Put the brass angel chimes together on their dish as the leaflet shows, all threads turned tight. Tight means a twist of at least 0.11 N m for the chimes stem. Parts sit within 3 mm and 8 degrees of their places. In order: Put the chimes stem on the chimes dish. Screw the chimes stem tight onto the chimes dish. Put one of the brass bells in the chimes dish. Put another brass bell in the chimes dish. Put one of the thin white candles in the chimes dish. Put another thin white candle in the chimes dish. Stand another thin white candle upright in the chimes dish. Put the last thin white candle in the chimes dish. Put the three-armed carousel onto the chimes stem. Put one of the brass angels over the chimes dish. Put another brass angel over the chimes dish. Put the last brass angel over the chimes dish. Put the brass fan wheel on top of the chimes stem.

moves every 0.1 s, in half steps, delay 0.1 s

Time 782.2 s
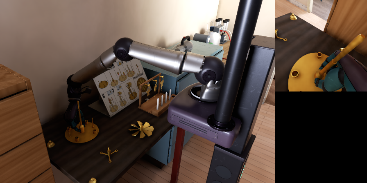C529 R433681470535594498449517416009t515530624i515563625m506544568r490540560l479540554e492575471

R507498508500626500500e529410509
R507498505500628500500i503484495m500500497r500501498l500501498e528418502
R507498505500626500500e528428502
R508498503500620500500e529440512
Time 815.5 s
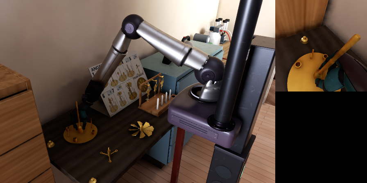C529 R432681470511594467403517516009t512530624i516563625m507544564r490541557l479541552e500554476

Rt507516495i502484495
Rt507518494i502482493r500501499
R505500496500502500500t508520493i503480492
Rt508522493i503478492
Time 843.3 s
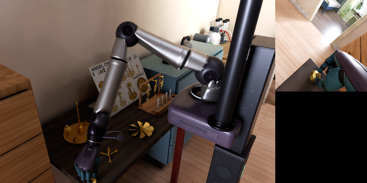C529 R461682394500600499462500407005t515531624i516558626m506544574r490541566l479539560e494559466

Rt500502500i500498500
Rt500504499i500495498m500500499
Rt501508497i502491496m500500497r500500498l501501498
Rt501512496i502488495r500500497
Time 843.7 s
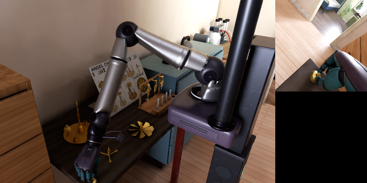C529 R461682394500600499462500407002t515533624i516556626m507544573r490540565l479539559e494559466

R503496500m500500497l501500497
R503478503501502502500m500500497r500500497l500500497
R504458510501506502500m500500497r500500497
R511446541500518500500m500500497r500500497l500500498
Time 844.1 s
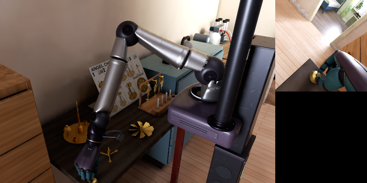C529 R461681394500600500462500408001t515534624i516555625m507544570r490540562l479539556e494559466

R520446575500530500500m500500497r500500497l501501498
R524446614500546500500
R527448638500556500500m500500497r500501497l500501498e584484652
R520452652500564500500e596492655
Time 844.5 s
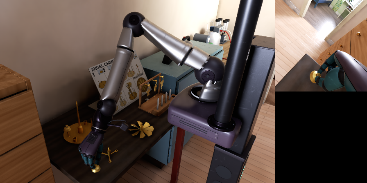C529 R463672406500600500447500415001t515534624i516555625m507544567r490540559l479540554e501552476

R512460661500566500500m500500497l500500498e604500645
R498470663500570500500
R485478663500572500500t502511497m500501498r499501499l500501499
R471484662500572500500
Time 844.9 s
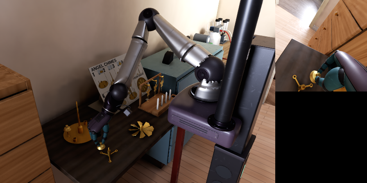C529 R464666431499600500420499440001t515534624i516555625m507544564r490541557l479540552e516552500

R458488663500572500500e570502556
R446490660500572500500e551500538
R436490653500572500500e532500522
R430490637500566500500e511498506
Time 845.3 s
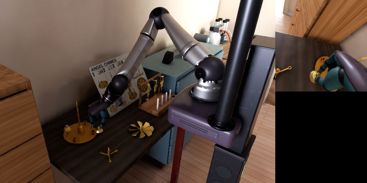C529 R457665456500600499403499476001t515534624i516555625m507545563r490542556l478542551e528552511

R432492620500558500500e497498497
R443494594502544499500e491498492
R457494569502532499500e489502494
R474494541501520502500e493502495
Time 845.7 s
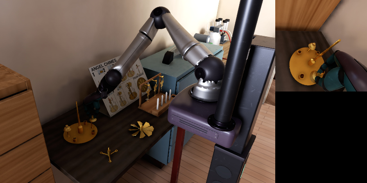C529 R446664476500600499400500508001t515534624i516555625m507545563r490542556l478542551e529551511

Re496502498
hold
R500498503
hold
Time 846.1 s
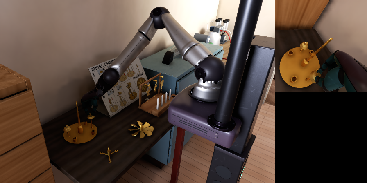C529 R444663478499600499401499513001t515534624i516555625m507545563r490542556l478542551e529552511

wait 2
R503502500
R503506500
R503508500
R503510500
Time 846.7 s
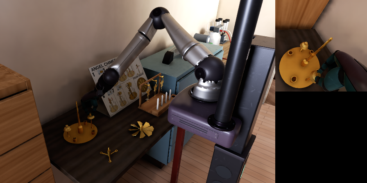C529 R444664479499600499401499513001t515534624i516555625m507545563r490542556l478542551e528552511

R503510500
R503512500
R503512500
R503514500
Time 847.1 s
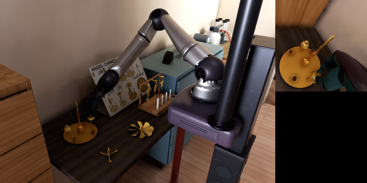C529 R444666479499600499401499513001t515534624i516555625m507545563r490542556l478542551e528554511

R502514499
R502514499
R502514499
R501512502
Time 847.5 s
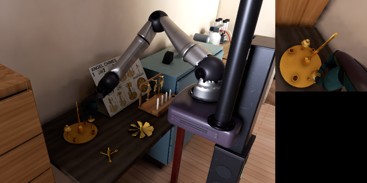C529 R444668479499600499401500513001t515534624i516555625m507545563r490542556l478542551e527556512

hold
hold
R503498500
hold
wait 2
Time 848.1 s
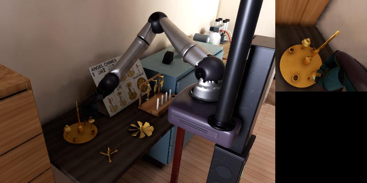C529 R444669479499600500401499513001t515534624i516555625m507545563r490542556l478542551e527557512

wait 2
Rt500507498i501494498
R502496499t500501500i500499500
Rt500498500i500502500
R502492499t500496500i499504500
R503476500t500491500i499511500m500500502r500499502l500499501
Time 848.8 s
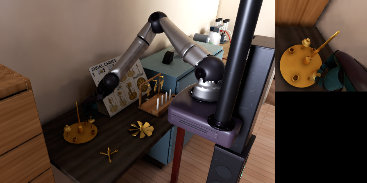C529 R444669479499600499401499513004t515532624i516557625m507545563r490542556l478542551e527557512

R508460503t500483500i499520500m500498504r500497503
R533450514500498500500t500488500i499516500m500499508r500499506l501498505
R563450525502496499500i500509500m500499504l501499504
R598450540500492500500m499500506r500500503e590436515
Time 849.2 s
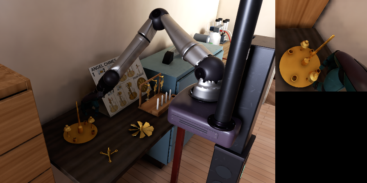C529 R446664480499600500401499512027t515518624i515575626m507544569r490540561l479540554e531549511

R621452549500490500500m499500505r500500502l500500502e616436521
R639458557500488500500r500500502e635440521
R649466559499488498500m500500502r500500502l500500502e642444515
R652476559499486498500r500500502l500500502e644454508
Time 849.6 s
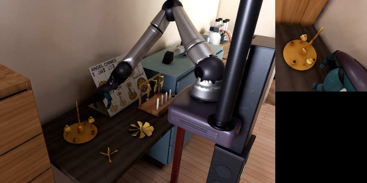C529 R462657486499600500400499508028t515517624i515576626m506543574r490540564l478539557e545542514

R654484560499486498500r500500502
R654492560500486500500
R654496560502488499500l501500501
R654500560502488499500
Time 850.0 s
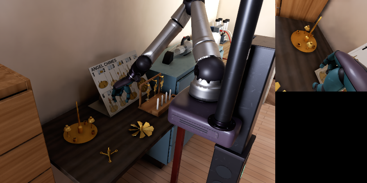C529 R485654496499600500400499501028t515517624i515576626m506543574r490540566l478539559e569536515

R653500561499488498500
R653500561499488498500
R650500558499488498500e599474449
R641502553500488500500e582476451
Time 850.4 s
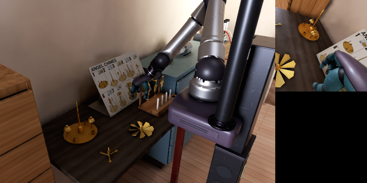C529 R509654506499600500400499494028t515517624i515576626m506543574r490540566l479539560e590532511

R623504547500488500500e563484459
R590514534e544500481
R558526521e530516501
R529524509e516518510
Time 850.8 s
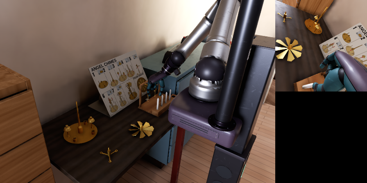C529 R529654514499600500401499488028t515517624i515576626m506543574r490540566l479539560e602530504

Re505512509
hold
hold
hold
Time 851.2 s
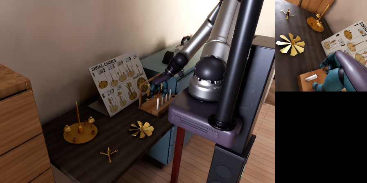C529 R533657515499600500401499487028t515517624i515576626m506543574r490540566l479539560e605532505

R500500500
hold
R500504500t500505500i500494500
R500512500
R500524500t500505500i500494500
R500534500t500504500i500494500
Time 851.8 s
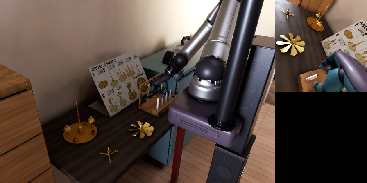C529 R533658515499600500401499487022t515520624i515572626m506543574r490540566l479539560e604532506

R500536500t500504500i500494500
R499534498t500504500i500494500
R499524498t500504500i500494500
R500514497t500504500i500493500
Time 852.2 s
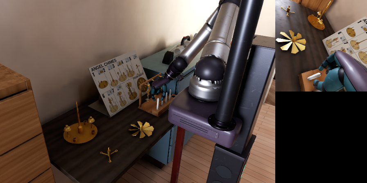C529 R533664516499600500401499487014t515525624i516565626m506543574r490540566l479539560e606539511

R502506499t500505500i501493500
Rt500505500i501493500
Rt500505500i501493500
Rt500505500i501493499
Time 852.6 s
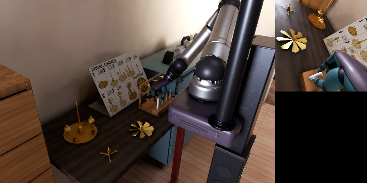C529 R533665516499600500401499487005t515530624i516557626m506543574r490540566l479539560e606540511

Rt499501500i500496499
Rt500505498i501494497m500500499r500500499l500500499
Rt501510496i502490496m500500497r500500497l500500497
Rt502513496i502488496
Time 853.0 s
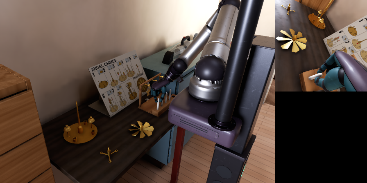C529 R533665516499600500401499487002t515531625i516554626m506543574r490540566l479539559e606540511

Rm500500497r500500497l501500497
Rm500500497r500500497l501501498
Rm500500497l501501498
Ri502488495m500500497r500500497l500500498
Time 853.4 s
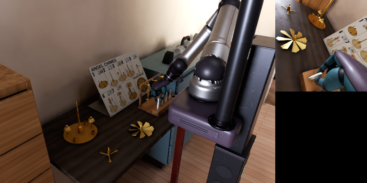C529 R533665516499600500401499487001t515533624i517553626m506544570r490540562l479540555e606540511

hold
R499500498m500500497r500501497l500500498
hold
Ri501489496m500500497r500501498l500501498
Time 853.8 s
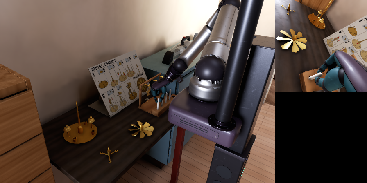C529 R533665516499600500401499487001t515533624i517553626m506544567r490540559l479540554e606540511

hold
Rm500501498r500501498
hold
Rl500501499
R500496497m500501499r499501499
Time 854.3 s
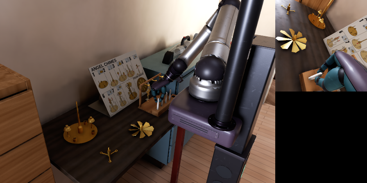C529 R533666516499600500401499487001t515533624i516553626m506545563r490542556l478541552e606540511

R500478497
R500458497
R500440497
R497432497
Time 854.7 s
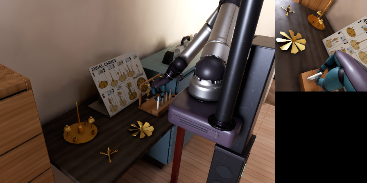C529 R533662516499600500401499487002t515533624i516553626m506546563r489542556l478542551e606537510

R476436497500498500500
R448446495500496500500
R406460492500494500500
R372472489500492500500
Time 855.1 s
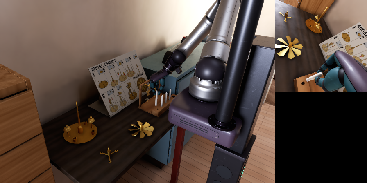C529 R526652515500600500401500486002t515533624i516553626m506546563r489542556l478542551e599527503

R346480487500490500500
R334482482500490500500
R330484475500490500500
R329486468501490502500
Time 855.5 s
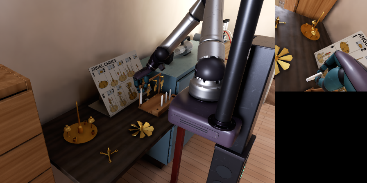C529 R501649513500600500402500480002t515533624i516553626m506546563r489542556l478542551e579527508

R330490456501490502500
R334494448501490502500
R336496441501490502500e355512472
R337498437501490502500
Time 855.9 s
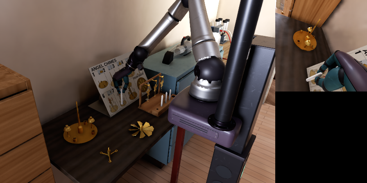C529 R478648507500600500403500476002t515533624i516553626m506546563r489542556l478542551e562528508

R338500434501490502500
R341506429500490500500
R346514422500490500500
R350522415501490502500
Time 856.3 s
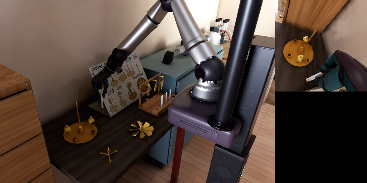C529 R452649497501600500405500470002t515533624i516553626m506546563r489542556l478542551e539531501

R358532409501490502500
R364538406501492502500
R376540409501492502500
R390538415501492502500
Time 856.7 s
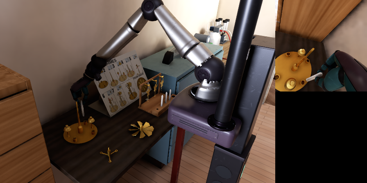C529 R429654483501600500406501465002t515533624i516553626m506546563r489542556l478542551e519539492

R414532431500494503500
R437522449500496503500
R464514470
hold
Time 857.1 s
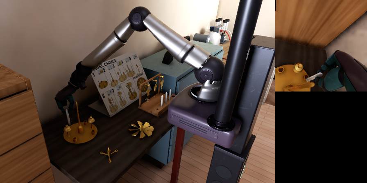C529 R414659472500600500407500462002t515533624i516553626m506546563r489542556l478542551e505549482

hold
R500498500
hold
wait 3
R504498502
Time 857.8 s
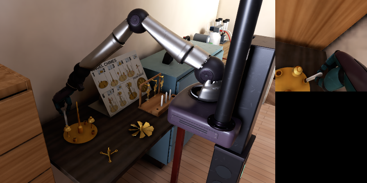C529 R414660472500600500408500462002t515533624i516553626m506546563r489542556l478542551e505550482

R504496502
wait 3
R504498502
R504502502497500500500
R505506503496500501500
R504510502
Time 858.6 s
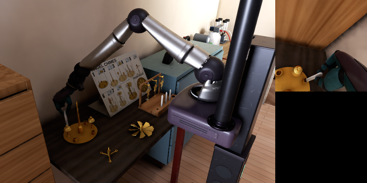C529 R414659472500600500408500462002t515533624i516553626m506546563r489542556l478542551e505550482

R504510502
R503510500
R503510500
R503512500
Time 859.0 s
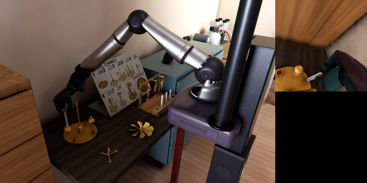C529 R414661472499600498408499462002t515533624i516553626m506546563r489542556l478542551e505551484

R503514500
R503514500
R503514500
R503514500
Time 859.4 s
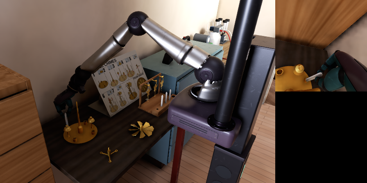C529 R414664472499600498408499462002t515533624i516553626m506546563r489542556l478542551e504553484

R503514500
R503512500
R503510500
hold
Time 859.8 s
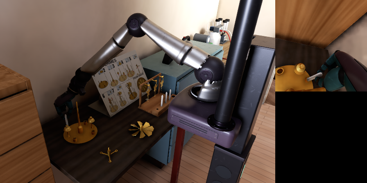C529 R414666472499600498408499462002t515533624i516553626m506546563r489542556l478542551e504555485

hold
hold
Rt501508498i501493498
R503500500t500502500i500498500
R504498502t500498500i500501500
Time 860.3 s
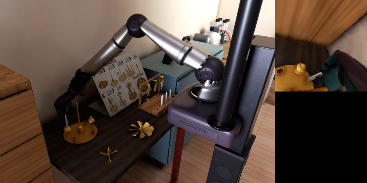C529 R414667472499600498408499462002t515533624i516554626m506546563r489542556l478542551e504555485

R504494502t500496500i500503499e498496494
R506478500t500493500i499508499m500500501r500500501l500500501e501482486
R508456501502500499500t500481500i499525498m500499505r500500503l500498504e506466479
R524434506t500485500i499522499m500499504r500499504l500499503
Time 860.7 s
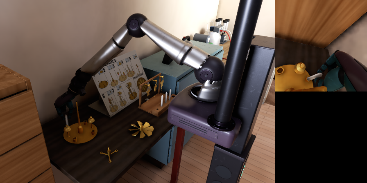C529 R414665472499600498407499462010t515527624i516559625m506545563r490542556l478542551e504553484

R547420518502502499500t500493500i499513500m500499507r500498507l501498505
R578412533502506499500m500500506r500500504l500500503
R604410545500506500500m500500506r500501504l500500503
R628426553500508500500m500500504r500500502l501500502
